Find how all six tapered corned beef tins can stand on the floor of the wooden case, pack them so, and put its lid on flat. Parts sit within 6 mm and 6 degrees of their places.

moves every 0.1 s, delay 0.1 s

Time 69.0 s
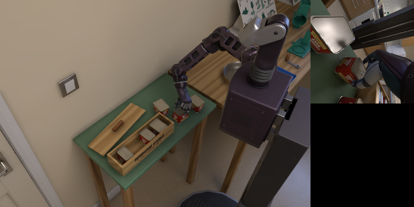C547 R533775493467590470567500425034t513506604i513571605m505536562r492534556l482533550e574687520

R500500499t500504500i500501500
Rt499500500i500499500
Rt500508499i501491499m500500499r500500499l500500499
Rt501516498i502482497m500500497r500500497l500500498
Rt502522497i502478496
Ri502480496m500500497l501500498
Rt502523496i502479496m500500497r500500498l501500498
Rr500500498
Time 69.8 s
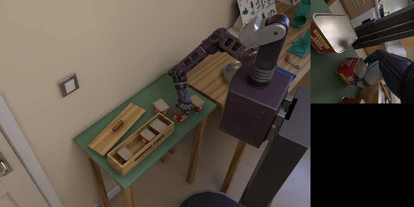C547 R533776493467590470567500425028t512511605i513566605m505537559r492534553l483533548e574687520

Rm500500497r500500498l500500498
hold
Rm500500498r500500498l500500498
R501494498m500500498r500500498
R501485499500501500500
R500472499500505500500i502478495m500501498r499501498l500501499
R501459498500511501500e529477512
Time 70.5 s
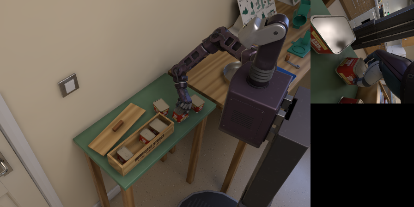C547 R533773493466590471566500425028t513511605i512566605m505537554r492533549l483533544e576683521

R495452491499518501500e533477511
R486452481499524501500e528477508
R475462471499528502500e514481504
R467479463499530502500e498488501
R463492460499530502500t500523495r500501499l500501499
